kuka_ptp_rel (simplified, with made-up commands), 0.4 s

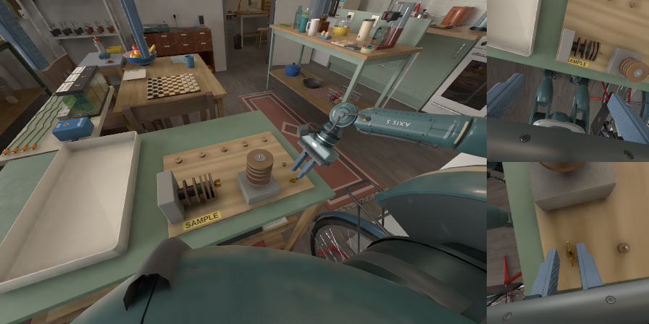R joints 66 84 -79 110 -71 68 -72, 371 -328 62, 0 46 -89, 100 0 0, 24. L joints 144 15 -112 77 -39 99 -125, 412 60 424, 0 0 -100, 0 -100 0, 110. Torso joints 355. Base. Head -22 46. Camera 104 -29 483, 64 -25 -72, -37 -93 0

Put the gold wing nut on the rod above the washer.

R: PTP_REL {A1 -2.19, A2 -1.27, A3 -1.19, A4 -1.61, A5 -0.84, A6 -2.52, A7 -1.95}
R: GRIP(13.6)
L: PTP_REL {A1 0.03, A2 0.05, A3 0.01, A4 0.07, A5 0.00, A6 -0.02, A7 0.02}
